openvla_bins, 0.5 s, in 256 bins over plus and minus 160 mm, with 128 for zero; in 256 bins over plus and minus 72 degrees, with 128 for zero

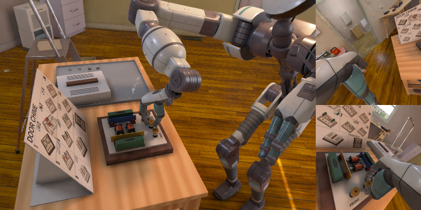R -24 67 1072, -5 82 57, -83 -35 44, 13, tips 21 42 153, 34 75 154, 9 75 154. L 305 89 663, -5 82 57, 72 -37 59, 119, tips 22 14 152, 30 -130 154, 6 -130 154. Base. Camera 732, 5 -82 -57

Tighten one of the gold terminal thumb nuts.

128 128 128 128 128 128 33 126 114 132 129 134 129 129 137 132 128 128 128 128 128 128 255 128 128 128 128 128 128 128 128 128 128 128 128
